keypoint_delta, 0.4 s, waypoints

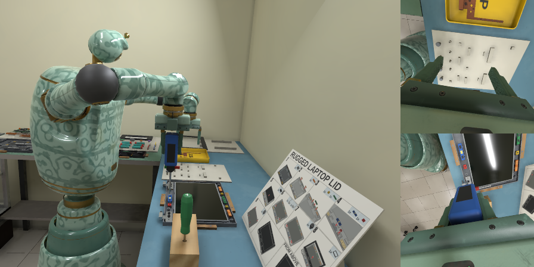R -78 253 869, 1 100 1, 100 -1 7, 42. L -39 344 1371, 0 100 1, 100 0 -5, 97. Base. Camera 488, 2 21 98, 100 -7 0

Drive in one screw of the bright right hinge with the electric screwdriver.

R503530463510499499490500497 L500500500 B500500500
